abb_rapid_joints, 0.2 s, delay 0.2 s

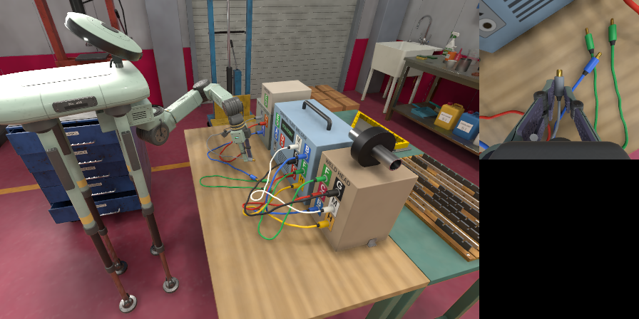R joints -27 104 73 124 81 86 128, 561 -280 891, 17 -20 -96, -74 -67 1, 17. Torso joints 564. Base. Camera 33 -1096 1549, 42 70 -57, 86 -52 0
MoveAbsJ [-26.9,104.1,73.1,124.1,80.9,85.7,127.9], vmax, fine, tool0;
g_MoveTo 16.6;
Set_torso [564.5];
Set_base [0.0,0.0,0.0];

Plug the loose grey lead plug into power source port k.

MoveAbsJ [-23.8,108.2,79.0,109.2,81.7,88.8,111.9], vmax, fine, tool0;
g_MoveTo 0.0;
